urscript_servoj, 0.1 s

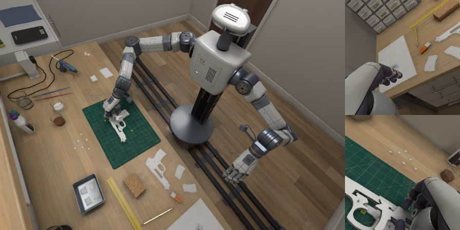R joints 71 48 -76 95 -132 65 -118, 650 -233 53, 3 10 -99, 99 -15 1, 9, tips 18 29 107, 18 63 108, 6 44 67, -10 42 59, -21 41 53. L joints 1 69 27 121 70 -90 20, 444 439 190, 0 0 -100, -100 0 0, 96, tips 15 12 123, 21 -106 124, 4 -106 125, -13 -107 122, -28 -104 102. Torso joints 571. Base. Camera 853 319 948, -45 -30 -84, -70 71 12
servoj([1.2305, 0.8371, -1.3222, 1.6520, -2.3044, 1.1363, -2.0637]) # right
rq_move(231) # right
set_thumb([0.018, 0.029, 0.107]) # right
set_index([0.018, 0.063, 0.108]) # right
set_middle([0.006, 0.044, 0.067]) # right
set_ring([-0.010, 0.042, 0.059]) # right
set_little([-0.021, 0.041, 0.053]) # right
servoj([0.0162, 1.1980, 0.4707, 2.1131, 1.2168, -1.5657, 0.3460]) # left
rq_move(0) # left
set_thumb([0.015, 0.012, 0.123]) # left
set_index([0.021, -0.106, 0.124]) # left
set_middle([0.004, -0.106, 0.125]) # left
set_ring([-0.013, -0.107, 0.122]) # left
set_little([-0.028, -0.104, 0.102]) # left
set_torso([0.571])
set_base([0.000, 0.000, 0.0000])

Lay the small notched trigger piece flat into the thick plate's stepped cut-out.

servoj([1.2166, 0.7922, -1.3300, 1.5940, -2.3190, 1.1105, -2.0621]) # right
rq_move(255) # right
set_thumb([0.018, 0.032, 0.105]) # right
set_index([0.018, 0.059, 0.107]) # right
servoj([0.0161, 1.1979, 0.4715, 2.1139, 1.2168, -1.5664, 0.3463]) # left
set_base([0.000, 0.000, 0.0001])
